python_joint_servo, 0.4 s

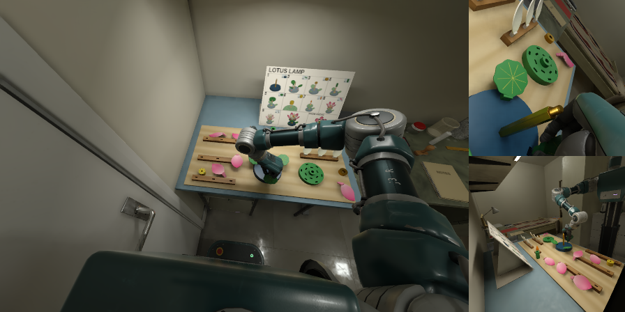R joints 80 21 -115 95 77 -103 165, 433 -112 69, -18 -4 -98, 1 -100 4, 3, tips 16 34 124, 16 59 126, 7 45 63, -11 43 56, -22 42 51. Torso joints 797. Base. Head 7 58. Camera 123 6 684, 53 6 -85, 11 -99 0
arm.servo_j([1.395, 0.372, -2.011, 1.659, 1.351, -1.797, 2.883])
arm.gripper.move(0.003)
arm.move_thumb(0.016, 0.034, 0.124)
arm.move_index(0.016, 0.059, 0.126)
arm.move_middle(0.007, 0.045, 0.063)
arm.move_ring(-0.011, 0.043, 0.056)
arm.move_little(-0.022, 0.042, 0.051)
torso.move(0.797)
base.move(0.000, 0.000, 0.000)
head.move(0.114, 1.008)

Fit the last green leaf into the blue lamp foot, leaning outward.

arm.servo_j([1.388, 0.371, -2.013, 1.652, 1.343, -1.790, 2.880])
arm.gripper.move(0.000)
arm.move_thumb(0.016, 0.040, 0.122)
arm.move_index(0.017, 0.053, 0.124)
arm.move_middle(0.007, 0.045, 0.065)
arm.move_ring(-0.010, 0.043, 0.056)
arm.move_little(-0.021, 0.042, 0.052)
